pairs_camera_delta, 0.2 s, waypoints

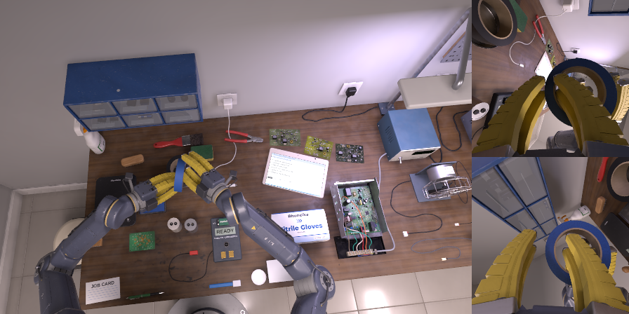R -165 21 1056, -70 -56 44, -25 77 59, 48. L -205 85 1115, 72 -35 61, 24 -70 -68, 13. Camera 1312, 0 -38 -93

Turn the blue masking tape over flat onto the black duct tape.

R: position x=+23 y=+8 z=+0 grip=-1 | L: position x=+0 y=+0 z=+0 rotation rx=+0.4 ry=+0.1 rz=+0.2 grip=-13
